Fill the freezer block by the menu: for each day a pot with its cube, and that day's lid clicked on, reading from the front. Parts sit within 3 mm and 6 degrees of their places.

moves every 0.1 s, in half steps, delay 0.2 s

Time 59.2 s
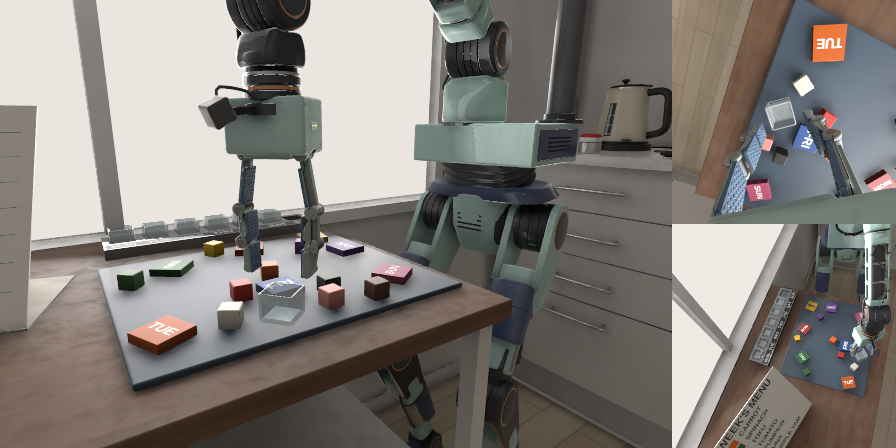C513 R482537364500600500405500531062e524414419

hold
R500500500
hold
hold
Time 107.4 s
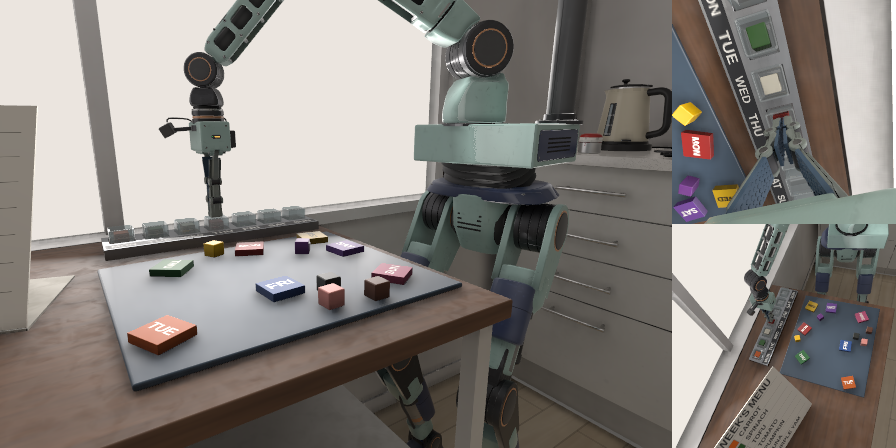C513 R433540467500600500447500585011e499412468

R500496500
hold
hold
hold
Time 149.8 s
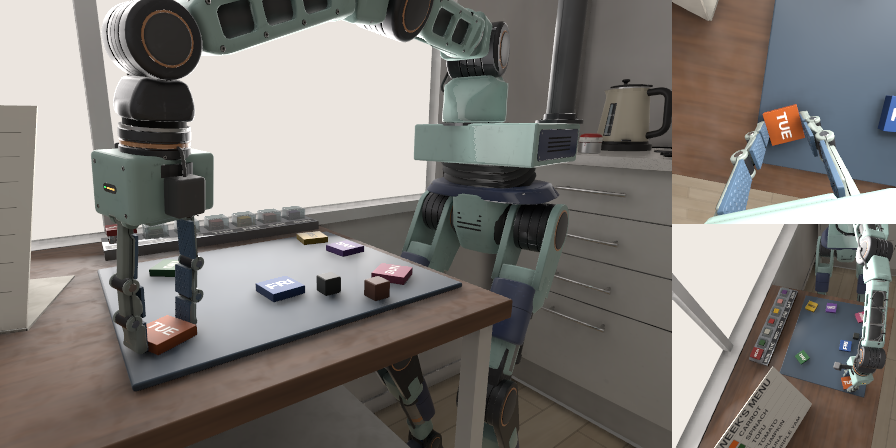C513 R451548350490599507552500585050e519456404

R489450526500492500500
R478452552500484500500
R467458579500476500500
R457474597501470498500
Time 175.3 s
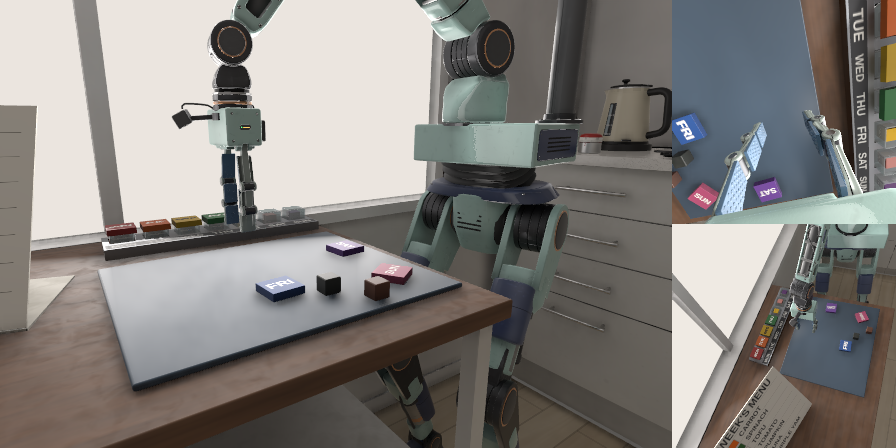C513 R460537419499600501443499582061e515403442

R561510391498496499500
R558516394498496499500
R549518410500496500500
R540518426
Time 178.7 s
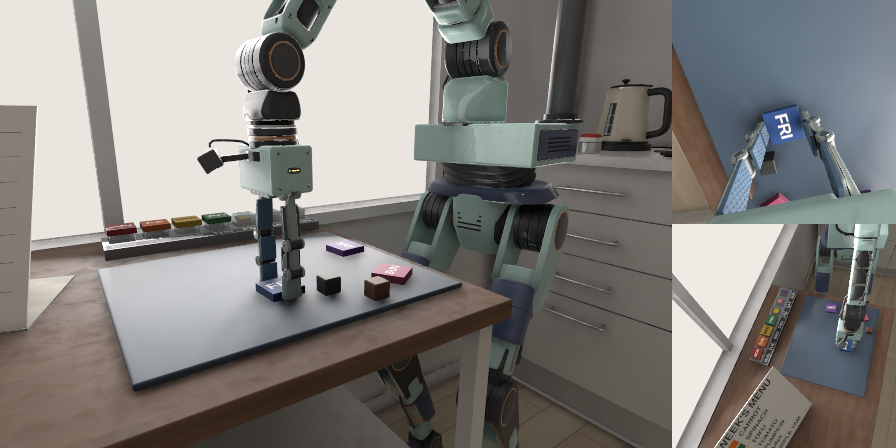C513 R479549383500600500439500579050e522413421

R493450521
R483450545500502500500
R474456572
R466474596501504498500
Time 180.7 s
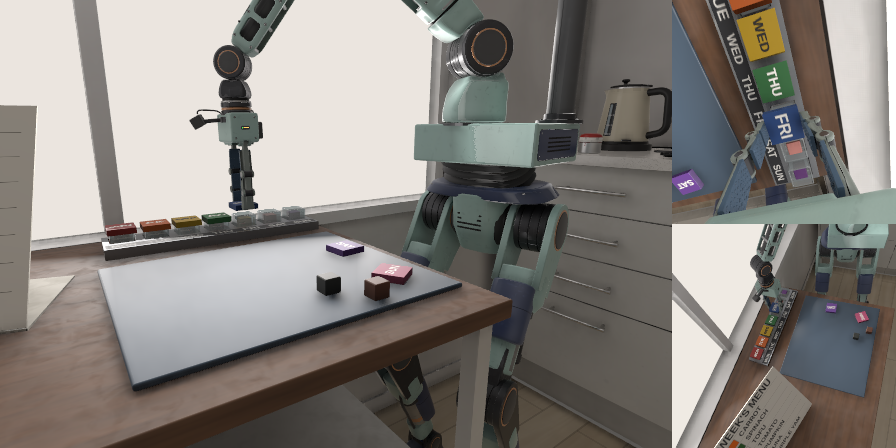C513 R447538474501600500448500585050e506404471

hold
hold
hold
R504506500502500510500
R507512499504500517500
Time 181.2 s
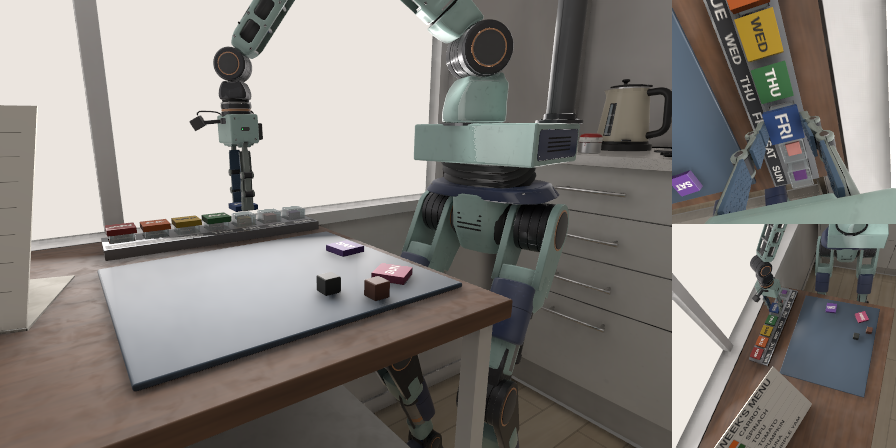C513 R447538474501600500448500585050e506404471

R507512499503500512500
R502508501
R495506502
R490502502499500497500
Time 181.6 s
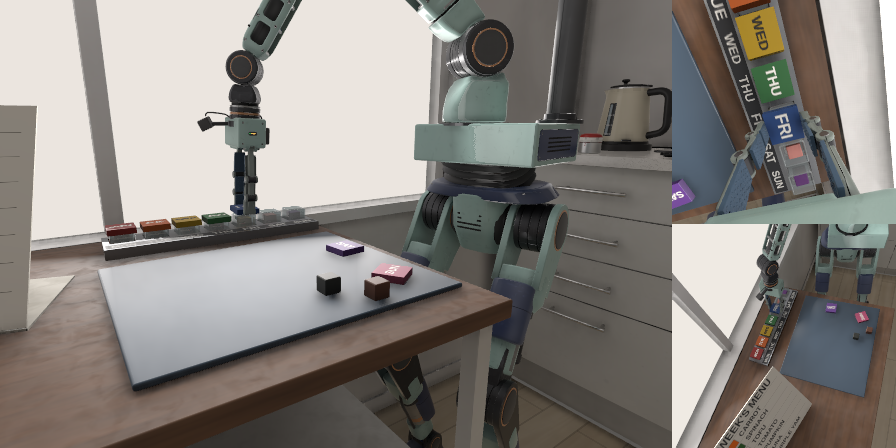C513 R448540474492600502448494585050e507402469

R493502501497500492500
R496506500497500486500
R500512500498500490500
R503514499
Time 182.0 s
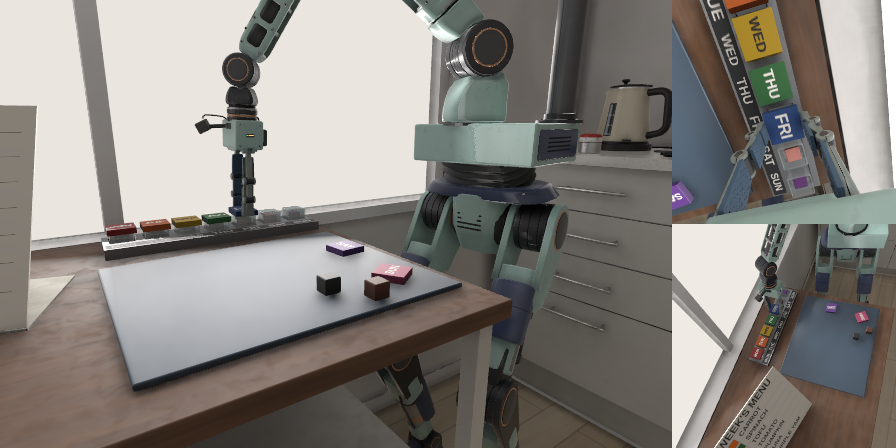C513 R447541474497600501448498585050e504405471

R504508500500500500500
hold
hold
R500510500
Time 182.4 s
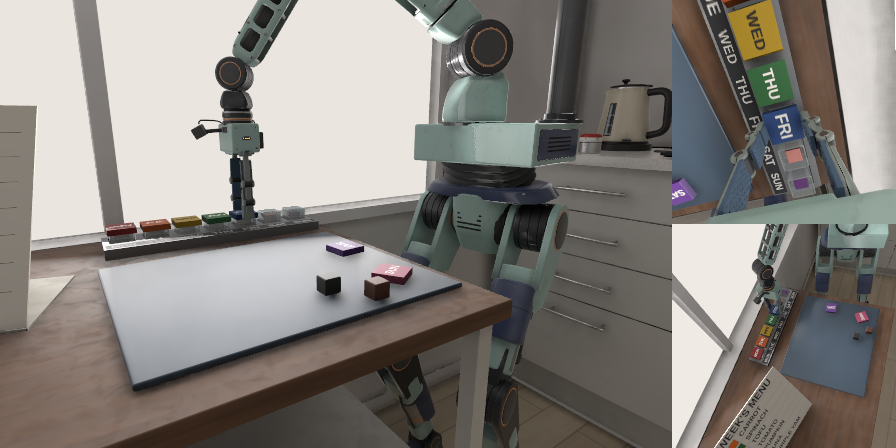C513 R447542474500600500448500585050e503406471

R500518500
R500524500
R500528500
hold
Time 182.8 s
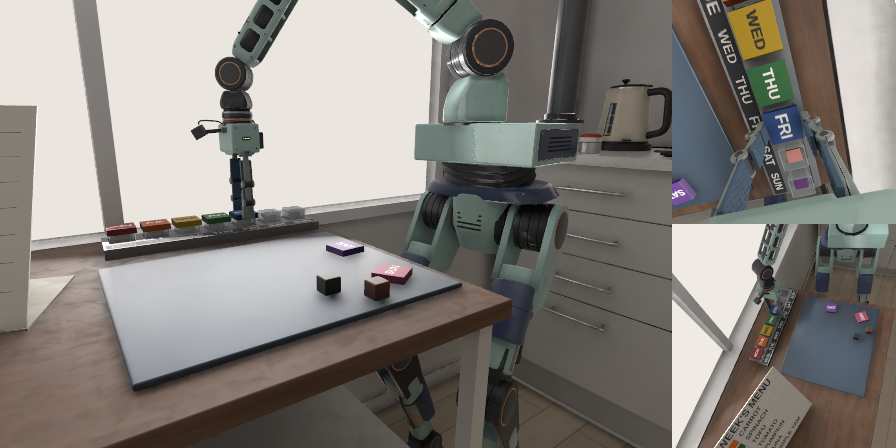C513 R447543474500600500448500585050e503407471

hold
R502512501
R499502502
R499498502
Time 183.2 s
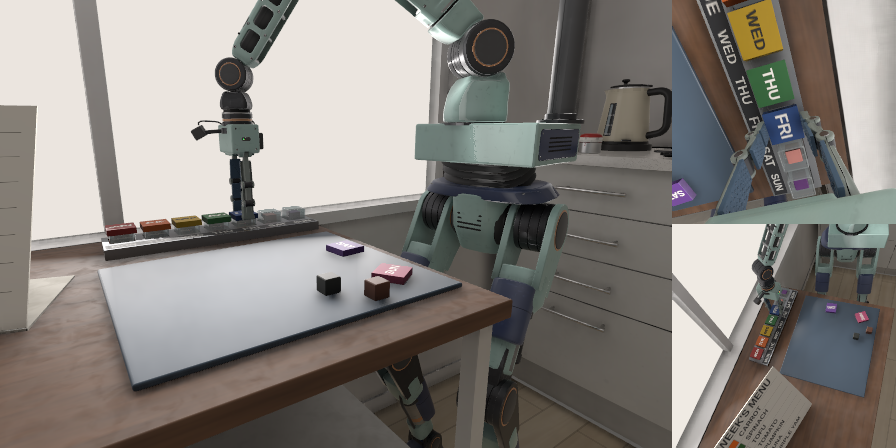C513 R447543474500600500448500585050e503407471

R499498502500500500511
hold
hold
hold
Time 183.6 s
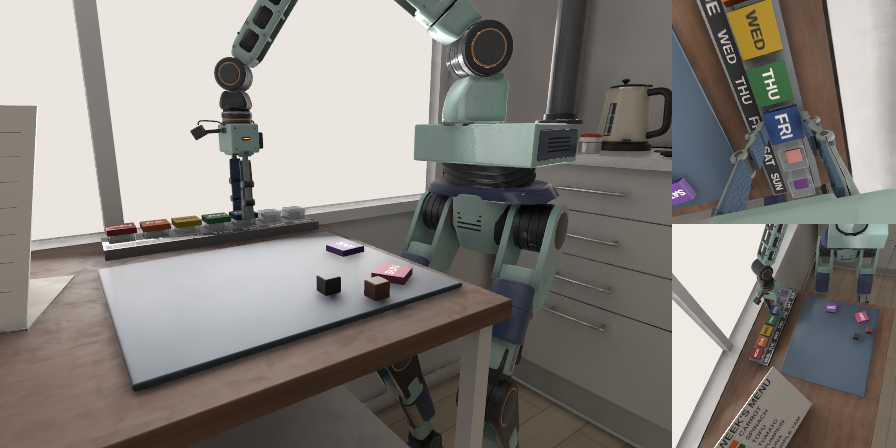C513 R447543474500600500448500585057e503406471

hold
hold
R500492500
R503480499
R507472494501504498500
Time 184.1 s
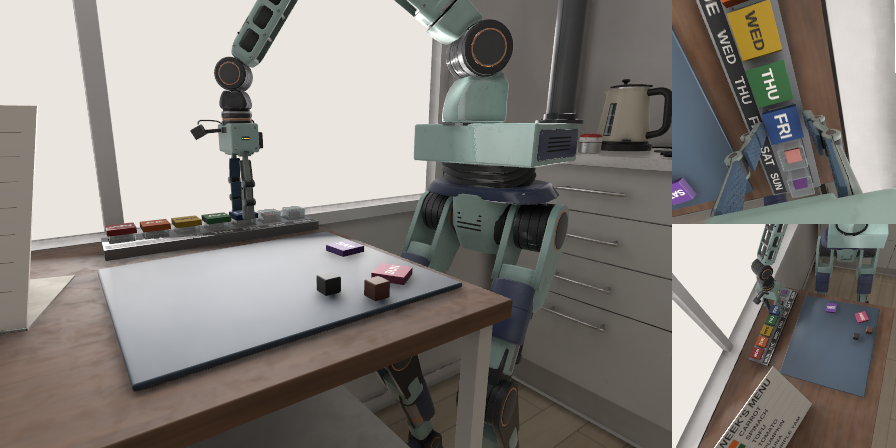C513 R447542474500600500448500585061e504406471

R514474488501512498500
R532482475502526496500
R554492460502540494500
R572498443504552491500
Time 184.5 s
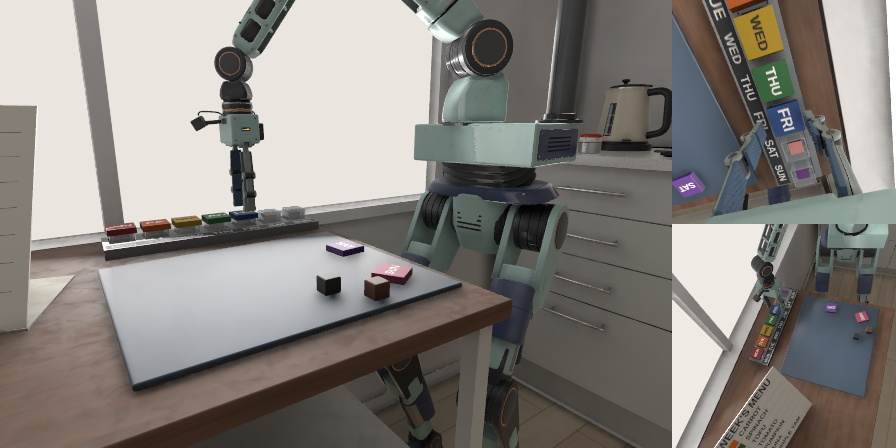C513 R449537473501600501454500589061e508402468

R581500437504562491500
R589500433502568490500
R592500432500568489500
R592502432499568487500
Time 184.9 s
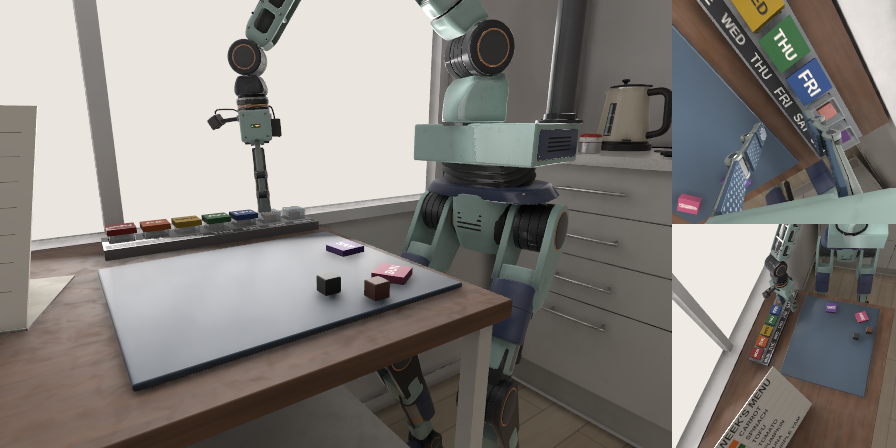C513 R465536460507600501494500600061e515397457

R589502433497566488500
R591508434496566490500
R587516437495564491500
R578520444495556491500
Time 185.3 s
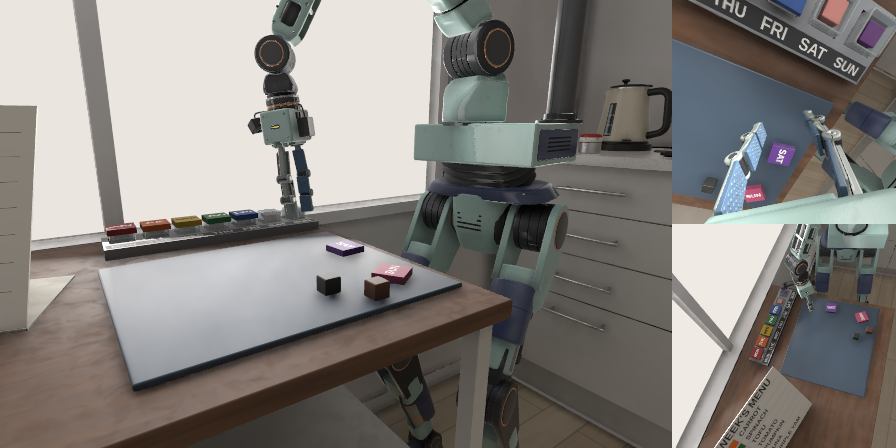C513 R485537445513599493545500590061e522393450

R562516457494546493500
R537510474495528496500
R519508486496514498500
R507504494498506499500
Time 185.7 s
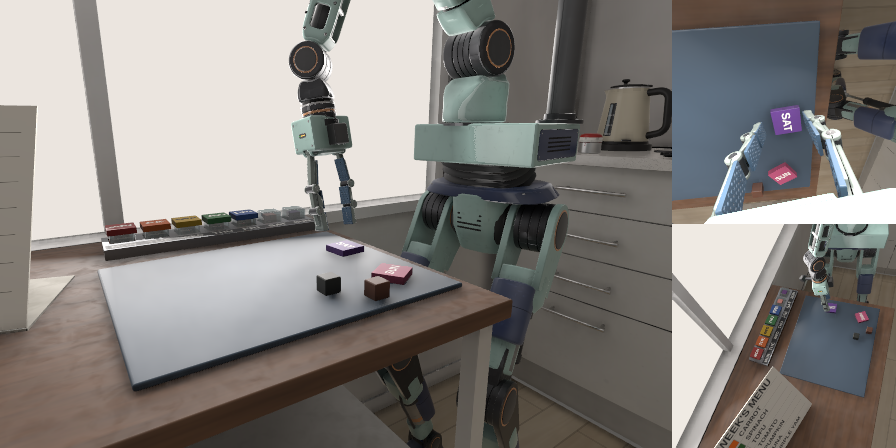C513 R501541434514598484576499565061e524392449

R503502499
hold
hold
R501510498
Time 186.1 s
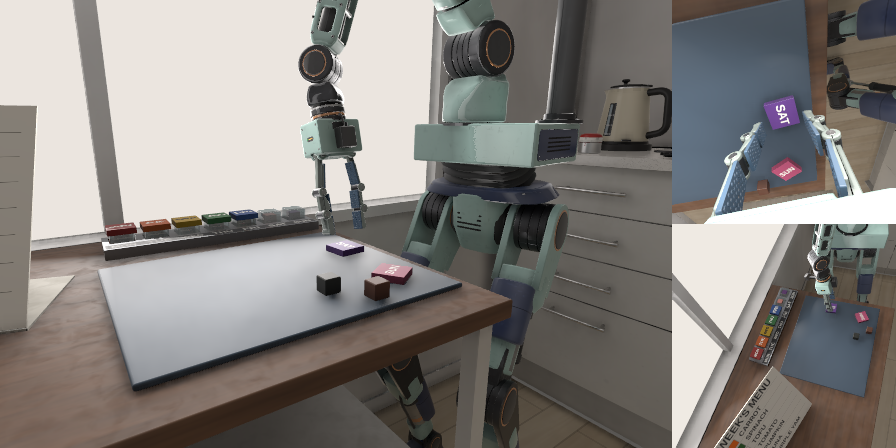C513 R502542432514598483579500562061e524392450

R501520498
R499526497
R498528499
R500526500
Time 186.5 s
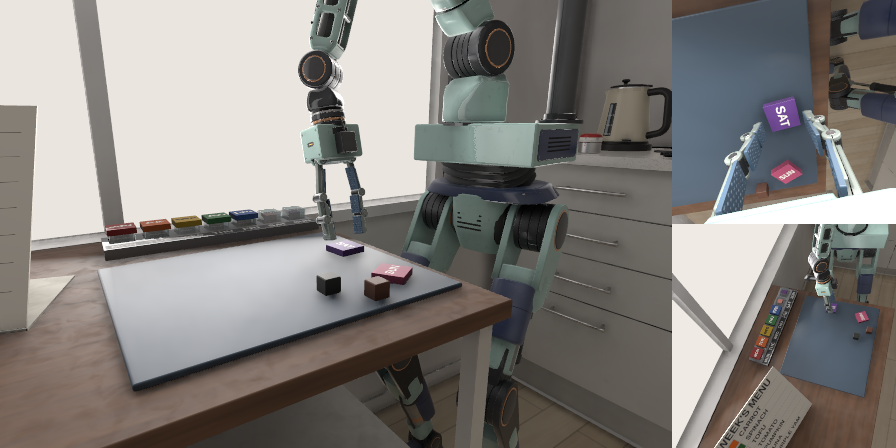C513 R502545432514598483579500562061e521394449

R500520500
R500510500
hold
hold
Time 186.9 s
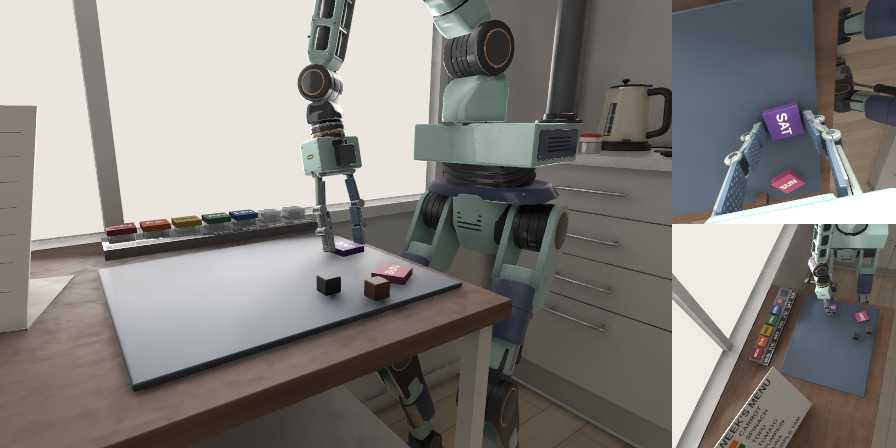C513 R502550432514598483578500562061e517398449

R499500502500500500460
R499500502500500500460
R500500500500500500460
R500500500500500500460
R500500500500500500490
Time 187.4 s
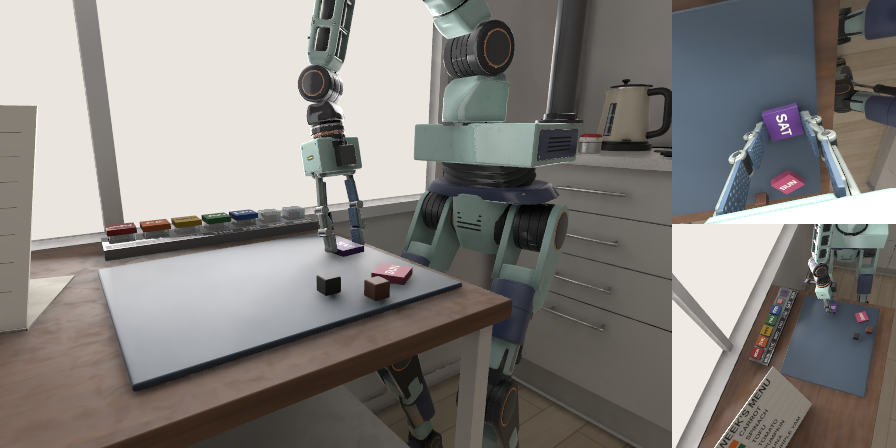C513 R502550432514598483578500562050e517398449

R500500500500500500490
R500500500500500500490
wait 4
R500488500
R497474501500498500500
R492458509500492500500
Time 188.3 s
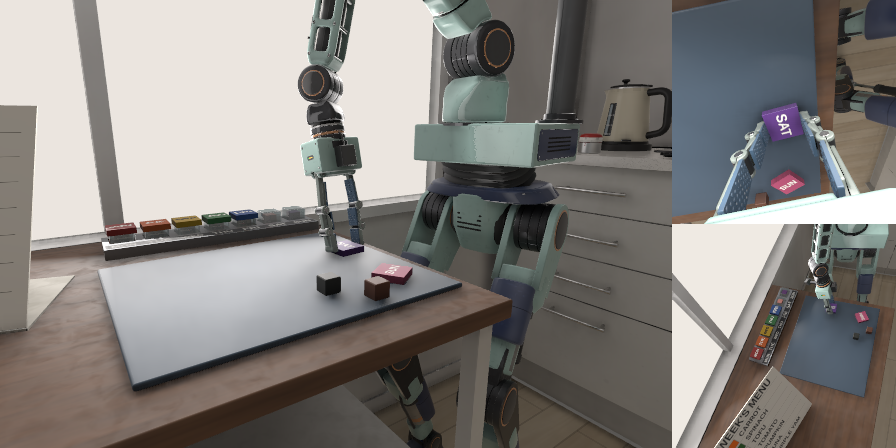C513 R502549432514598483578500562050e518397449

R480450522500482500500
R461450540500464500500
R445456559501448498500
R430472579501434498500
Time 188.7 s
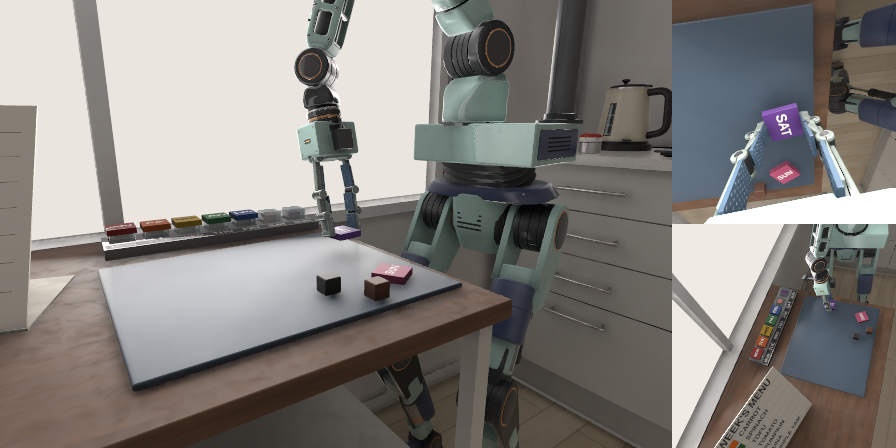C513 R499540436515598484571501570050e524391451

R423490589500428500500
R419500594500422500500
R421502590500424500500
R421502588502424501500
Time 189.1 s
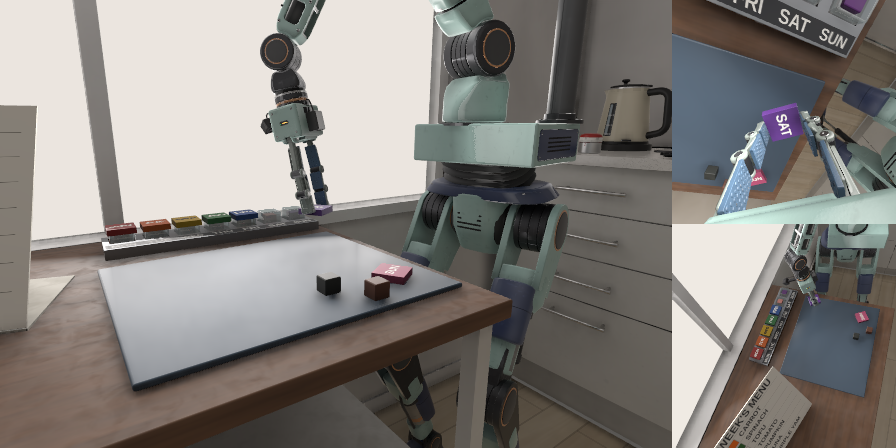C513 R484534454522597493528500596050e517395458

R421502588501424503500
R432506578501434503500
R444508565501444503500
R462510543500462500500
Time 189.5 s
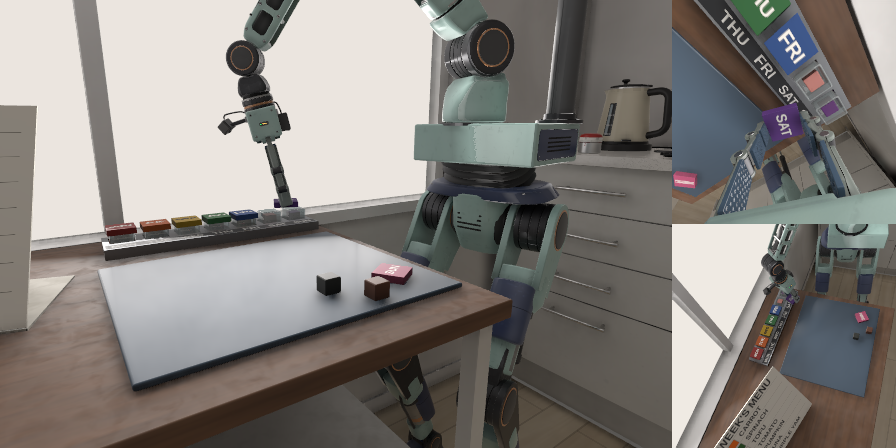C513 R467535473522597506471500596050e508402465

R479510524500478500500
R491508511
R497504501501498503500
R501502498
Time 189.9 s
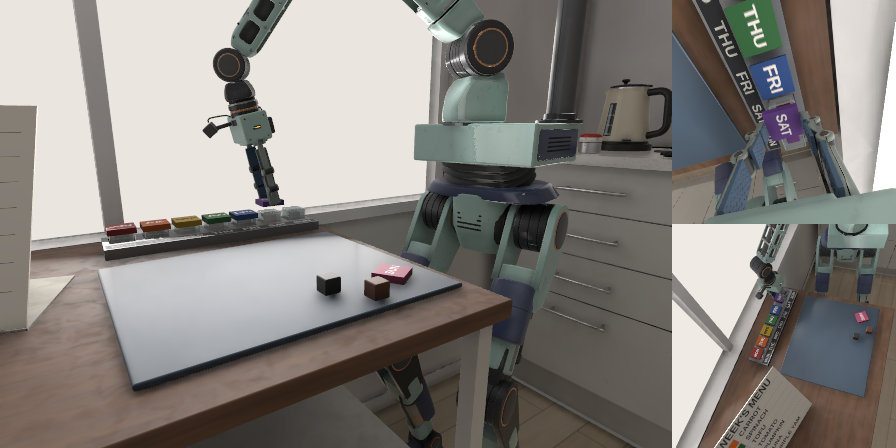C513 R459537482520597512448500585050e505405467

hold
hold
hold
R504508500501500509500
R508514497503500514500
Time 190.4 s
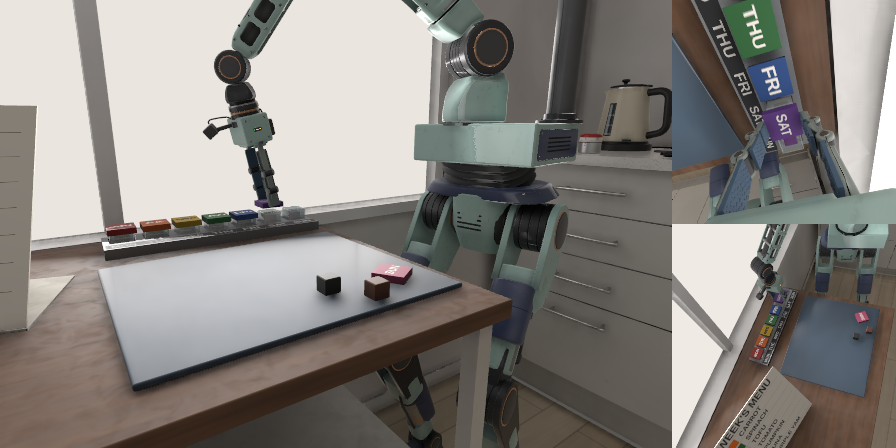C513 R459537482519597512447499585050e505405467

R508512497503500512500
R501510498
R495506502
R492502503499500497500
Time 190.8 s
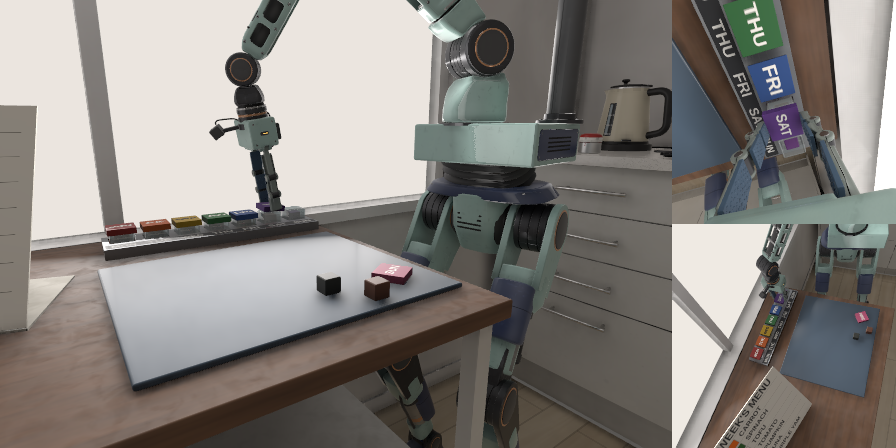C513 R461539481511598514448494585050e507403465

R493504501498500490500
R496508500495500485500
R500512500
R503514499499500497500
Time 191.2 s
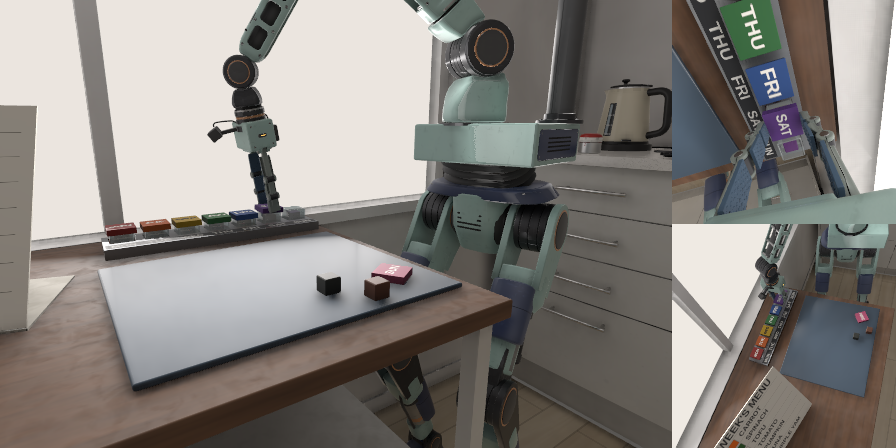C513 R459540482516598513448497585050e504406467

hold
hold
hold
R503512499
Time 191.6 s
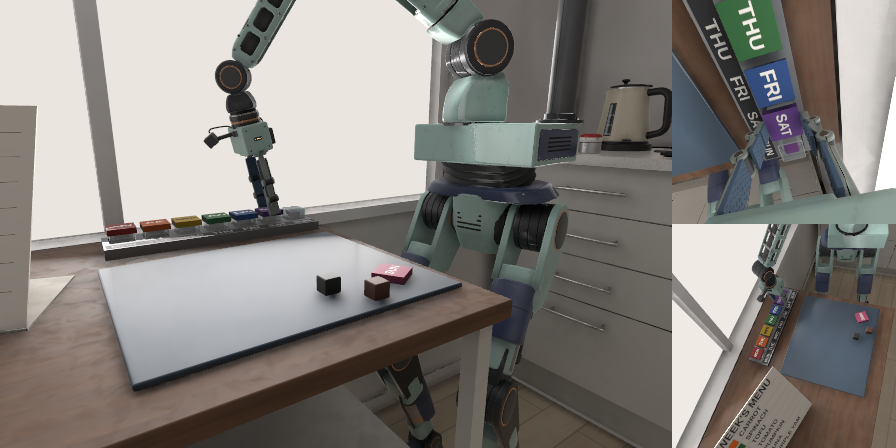C513 R459542482518598512448499585050e503407467

R503518499
R503524499
R503528499
hold
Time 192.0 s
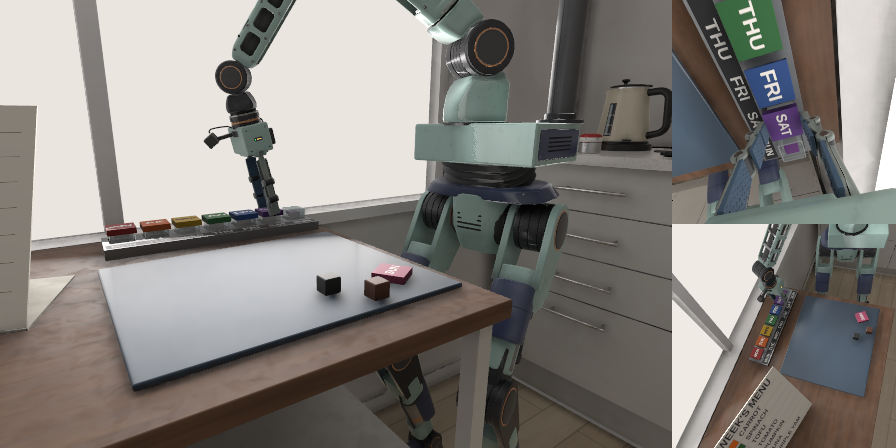C513 R459542482518598512448499585050e502408467

hold
R503514497
R503502497
R503498497
R503498499498500499511
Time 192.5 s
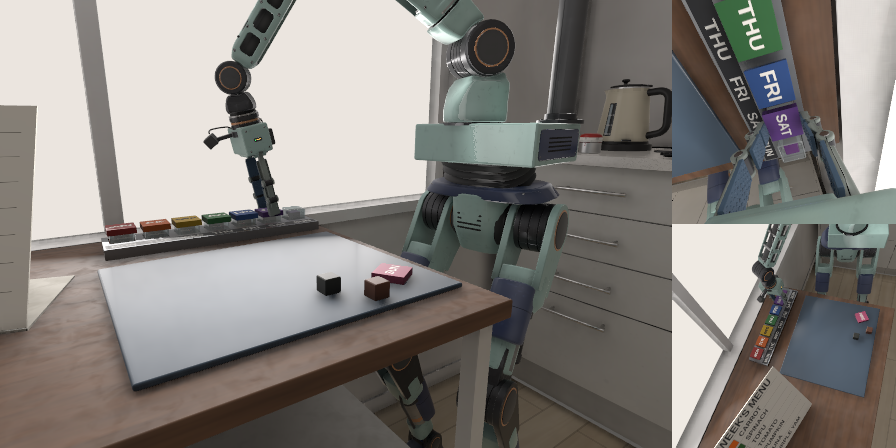C513 R459542482518598513448499585050e503408467

hold
hold
hold
hold
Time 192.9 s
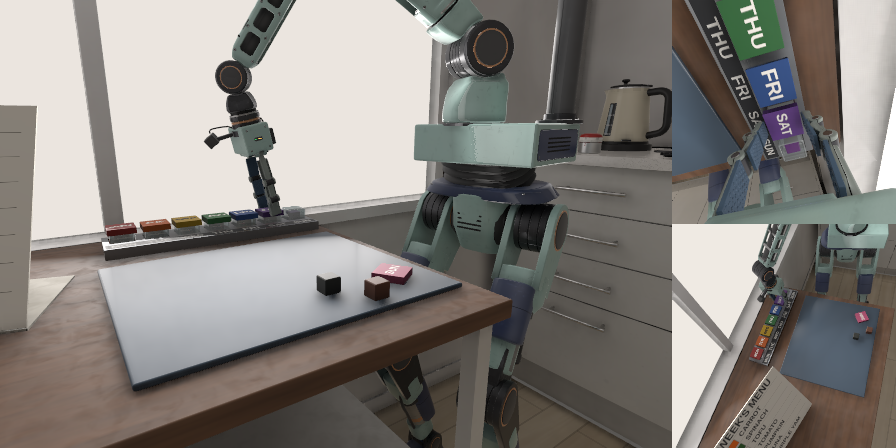C513 R460542481519598512447500585061e503407467

hold
R500492500
R501482498
R507478488500498500500
R516478477500494500500
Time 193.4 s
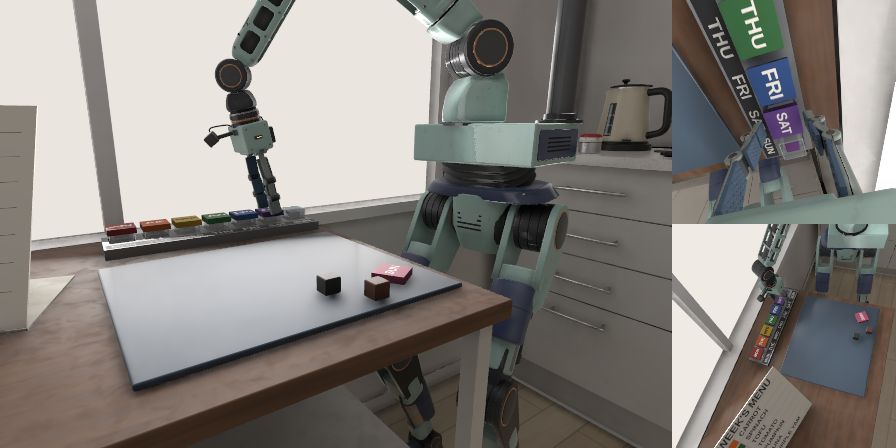C513 R460540481519598512447500585061e504406467

R533484453499490502500
R548494433499488502500
R561498417499484502500
R568500405499480502500
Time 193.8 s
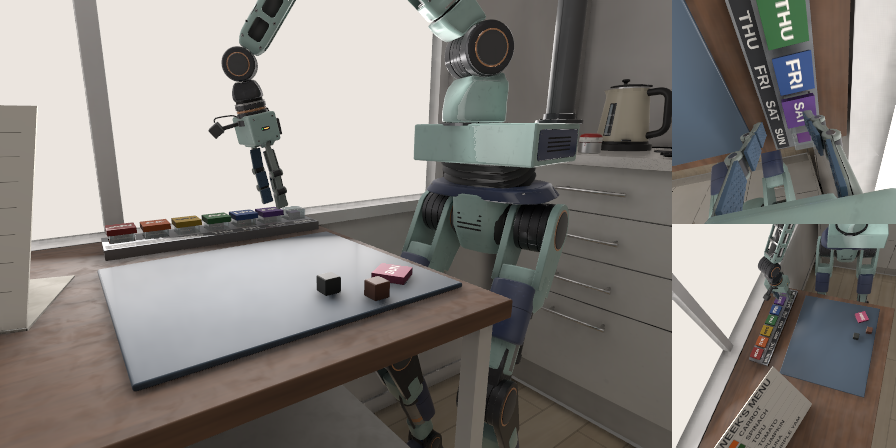C513 R467537472517598512442500581061e510400463

R572500402497480501500
R570500401497482501500
R571500400497480501500
R571500404497480501500
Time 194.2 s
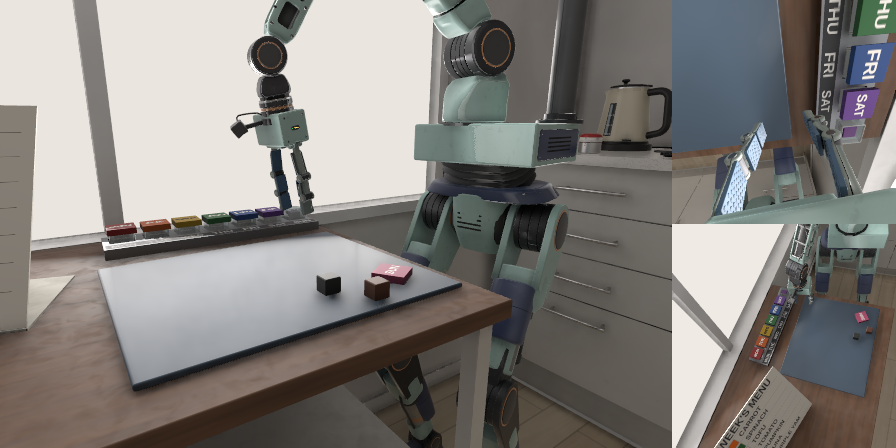C513 R482537450513598513431499572061e519395452

R572500402496482500500
R570500401496482500500
R569500403497480501500
R571502404497480503500
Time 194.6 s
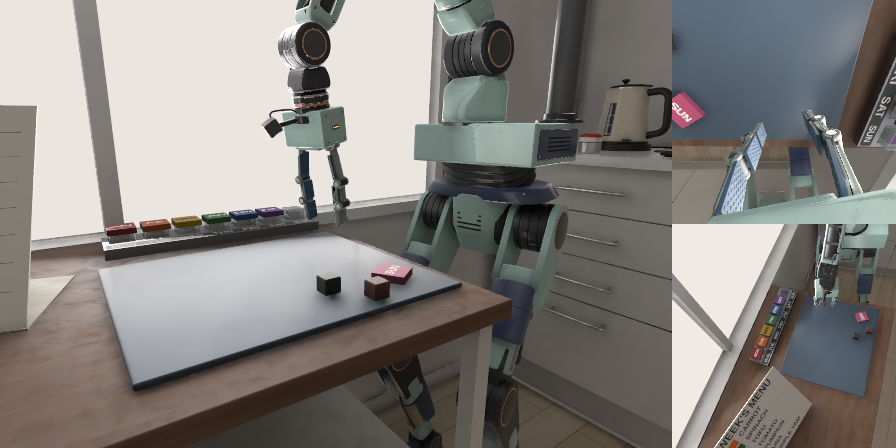C513 R498537428509599513421500561061e528392442

R570510406496482500500
R568518407496482500500
R558520420496484500500
R547516435497488501500
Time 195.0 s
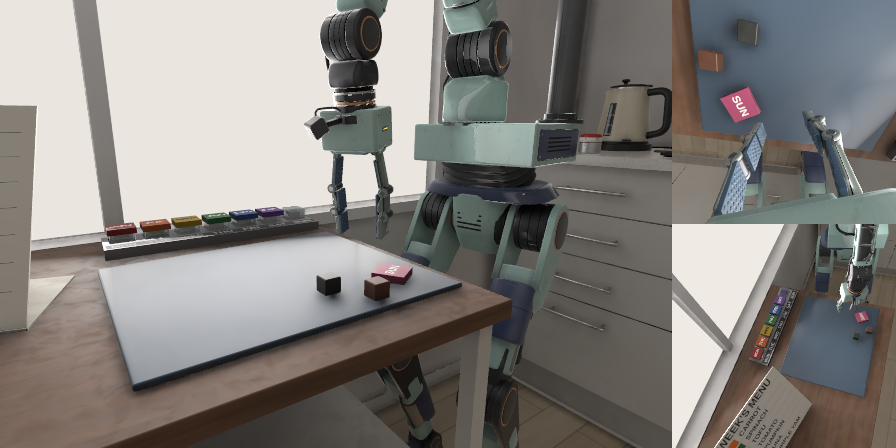C513 R513539407506599512412499548061e536393432

R528512460498492499500
R514508478498496499500
R505504493
hold
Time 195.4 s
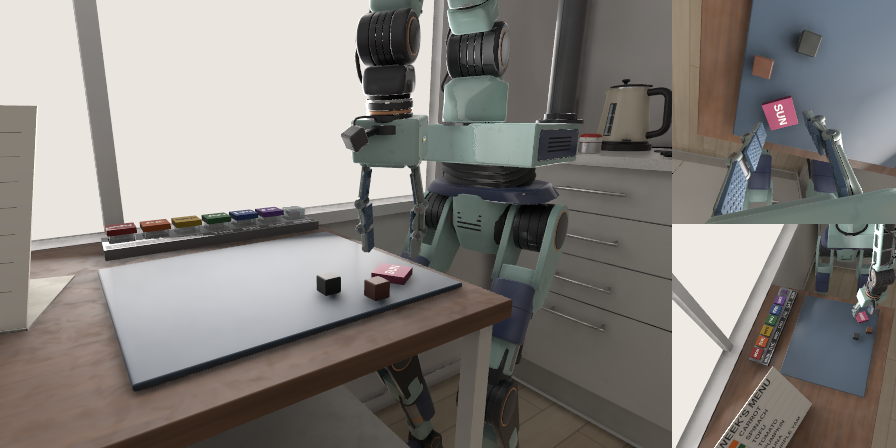C513 R520542397505599512409499542061e539396425

hold
hold
R500510500
R500520500
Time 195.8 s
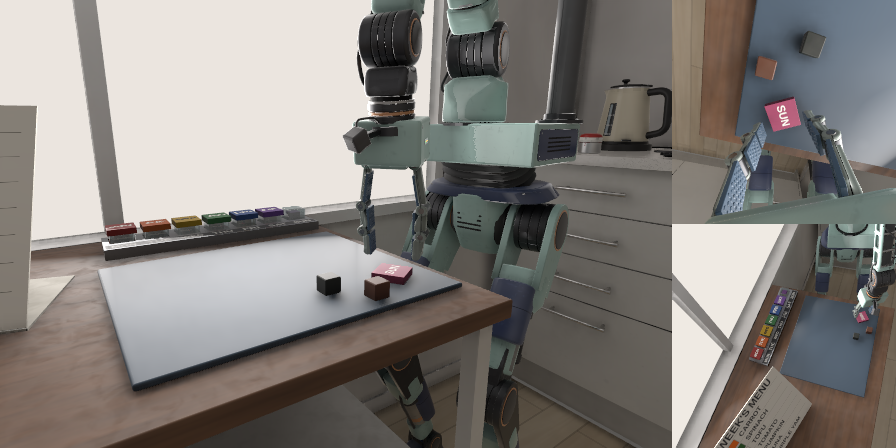C513 R520542397505599511409500542061e539396425

R500528500
R500530500
R500526500
R500518500
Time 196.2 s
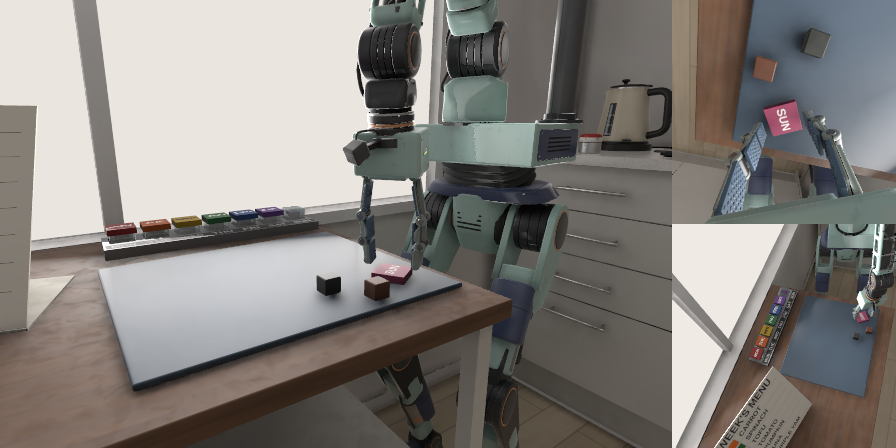C513 R520547397505599511409500542061e537400422

R498510499
hold
hold
hold
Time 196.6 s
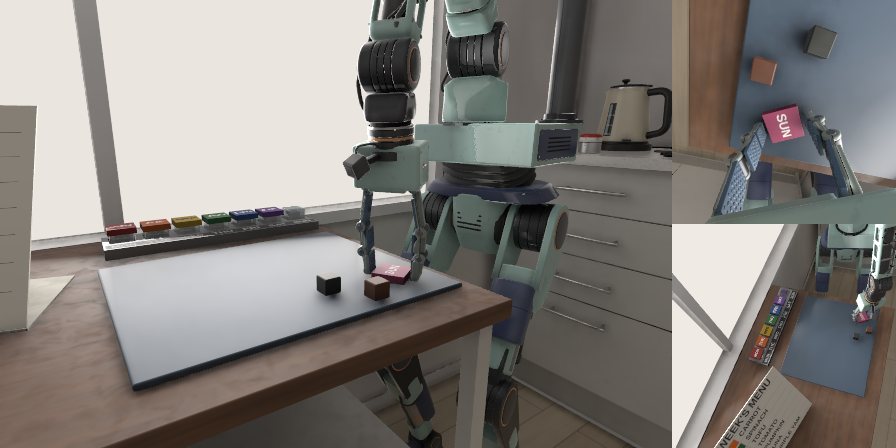C513 R520550397505599511409500542061e536402421

R500500500500500500460
R500500500500500500460
R500500500500500500460
R502500501500500500460
R502500501500500500490
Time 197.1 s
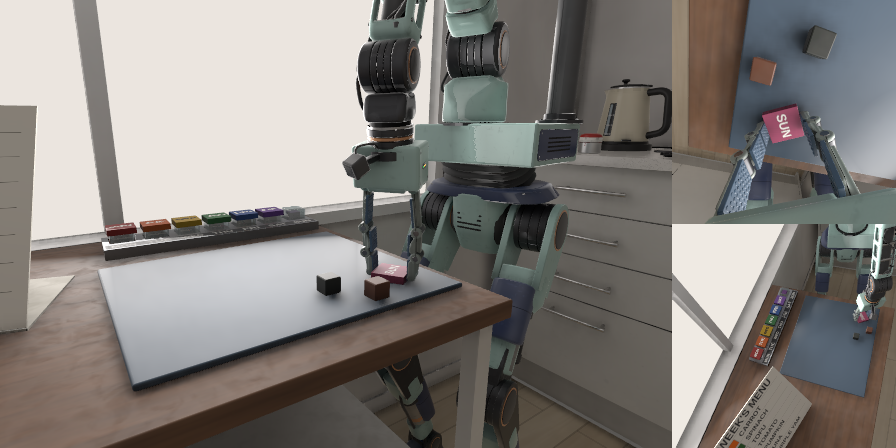C513 R520550397505599511409500542050e536402421

R500500500500500500490
R500500500500500500490
hold
R500500500
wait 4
R500488500
R499474502
